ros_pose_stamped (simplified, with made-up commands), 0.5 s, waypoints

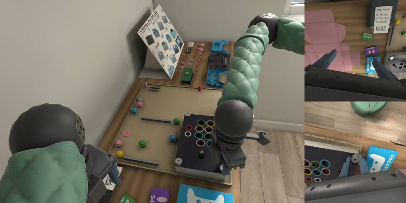R 568 90 873, 0 0 -100, -65 76 0, 22. L 742 394 1043, 0 0 -100, 0 -100 0, 110. Base. Camera 514 461 1447, 46 -61 -65, -84 -52 -11
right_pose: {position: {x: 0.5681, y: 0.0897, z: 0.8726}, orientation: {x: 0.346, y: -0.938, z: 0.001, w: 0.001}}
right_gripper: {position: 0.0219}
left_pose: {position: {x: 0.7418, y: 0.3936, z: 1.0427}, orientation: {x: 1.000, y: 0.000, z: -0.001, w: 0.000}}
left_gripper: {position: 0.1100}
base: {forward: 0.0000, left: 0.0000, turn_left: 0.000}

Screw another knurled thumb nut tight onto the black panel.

right_pose: {position: {x: 0.5679, y: 0.0898, z: 0.8711}, orientation: {x: -0.199, y: -0.980, z: -0.001, w: -0.003}}
right_gripper: {position: 0.0000}
left_pose: {position: {x: 0.7415, y: 0.3936, z: 1.0431}, orientation: {x: 1.000, y: 0.000, z: 0.000, w: 0.000}}
base: {forward: 0.0001, left: 0.0001, turn_left: 0.000}
